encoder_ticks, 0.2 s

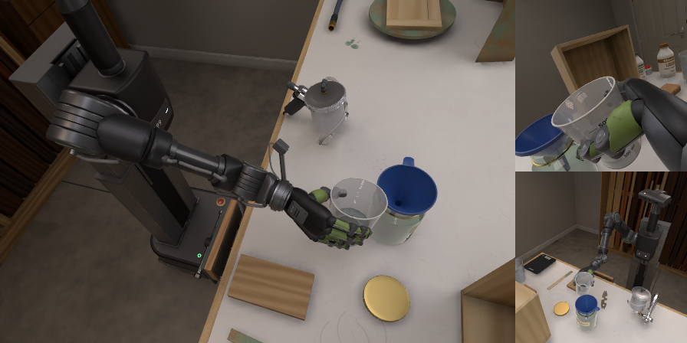R joints 148 23 8 104 13 35 33, 663 -195 1088, 79 45 -41, 55 -82 16, 83, tips 17 0 113, 24 101 108, 6 97 114, -12 98 111, -29 95 93. Torso joints 762. Camera 635 -498 1678, -25 50 -83, 95 29 -12
3734,2312,2138,3233,2197,2443,2427,83,17,0,113,24,101,108,6,97,114,-12,98,111,-29,95,93,762

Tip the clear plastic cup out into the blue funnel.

3733,2226,2101,3117,2274,2331,2361,68,14,14,112,25,98,108,6,88,115,-11,95,112,-29,95,93,762
